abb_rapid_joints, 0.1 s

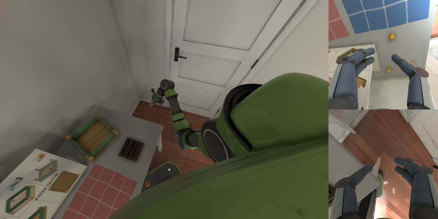R joints 11 13 100 43 -108 85, 570 -235 931, 23 0 -97, 9 -100 2, 50, tips 0 -34 146, 12 33 147, -12 33 147. L joints 83 22 99 -18 -89 -152, 120 756 982, 3 -7 -100, -43 90 -7, 37, tips 0 28 145, 12 -27 146, -12 -27 146. Torso joints 664. Base. Camera 93 -33 1657, 47 -27 -84, -50 -87 0
T_ROB_R: MoveAbsJ [10.9,13.2,100.2,42.9,-107.7,84.9], vmax, fine, tool0;
T_ROB_R: g_MoveTo 50.3;
T_ROB_R: Set_thumb [0.0,-34.3,145.7];
T_ROB_R: Set_index [11.5,33.1,146.5];
T_ROB_R: Set_middle [-11.5,33.1,146.5];
T_ROB_L: MoveAbsJ [82.7,21.6,98.6,-18.4,-88.9,-152.2], vmax, fine, tool0;
T_ROB_L: g_MoveTo 37.4;
T_ROB_L: Set_thumb [0.0,27.7,145.4];
T_ROB_L: Set_index [11.5,-26.7,146.4];
T_ROB_L: Set_middle [-11.5,-26.9,146.2];
Set_torso [664.1];
Set_base [0.0,0.0,0.0];

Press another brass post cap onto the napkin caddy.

T_ROB_R: MoveAbsJ [10.9,13.3,100.1,42.9,-107.7,84.9], vmax, fine, tool0;
T_ROB_R: g_MoveTo 50.5;
T_ROB_R: Set_thumb [0.0,-34.6,145.7];
T_ROB_R: Set_index [11.5,33.1,146.1];
T_ROB_R: Set_middle [-11.5,33.1,146.1];
T_ROB_L: MoveAbsJ [85.0,20.2,88.2,-19.0,-77.0,-148.6], vmax, fine, tool0;
T_ROB_L: g_MoveTo 37.0;
T_ROB_L: Set_thumb [0.0,28.4,145.3];
T_ROB_L: Set_index [11.5,-25.9,146.3];
T_ROB_L: Set_middle [-11.5,-27.0,146.1];
